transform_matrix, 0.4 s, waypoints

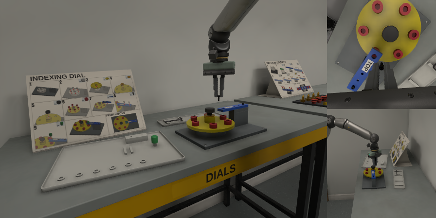R 87 -527 151, 0 0 -100, 63 -77 0, 9. Camera 587 10 260, -42 -88 -22, -89 44 -6
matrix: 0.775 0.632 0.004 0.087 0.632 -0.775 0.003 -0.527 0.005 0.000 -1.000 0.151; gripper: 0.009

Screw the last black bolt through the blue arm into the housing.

matrix: 0.538 0.843 -0.001 0.025 0.843 -0.538 -0.002 -0.511 -0.002 0.000 -1.000 0.132; gripper: 0.000
